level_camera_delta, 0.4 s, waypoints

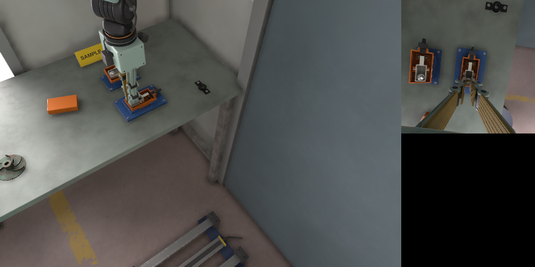R -191 781 713, 0 100 0, 59 0 -81, 12. Camera 835, 5 81 59, 100 -6 0

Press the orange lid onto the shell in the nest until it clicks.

R500500500500500500499
